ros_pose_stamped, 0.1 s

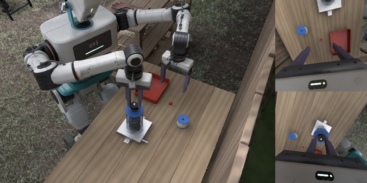R 485 -37 992, 0 0 -100, -79 -62 0, 32. L 485 201 944, -1 0 -100, -95 -30 1, 102. Base. Camera 1009 -464 1819, -51 43 -74, 65 76 0
right_pose: {position: {x: 0.4852, y: -0.0372, z: 0.9917}, orientation: {x: 0.899, y: -0.437, z: 0.002, w: 0.000}}
right_gripper: {position: 0.0324}
left_pose: {position: {x: 0.4853, y: 0.2007, z: 0.9441}, orientation: {x: 0.807, y: -0.591, z: -0.002, w: 0.002}}
left_gripper: {position: 0.1023}
base: {forward: 0.0000, left: 0.0000, turn_left: 0.000}

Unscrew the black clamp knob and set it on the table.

right_pose: {position: {x: 0.4852, y: -0.0372, z: 0.9947}, orientation: {x: 0.980, y: -0.198, z: 0.002, w: 0.000}}
right_gripper: {position: 0.0001}
left_pose: {position: {x: 0.4849, y: 0.2007, z: 0.9444}, orientation: {x: 0.807, y: -0.591, z: -0.002, w: 0.002}}
base: {forward: -0.0002, left: 0.0000, turn_left: 0.000}
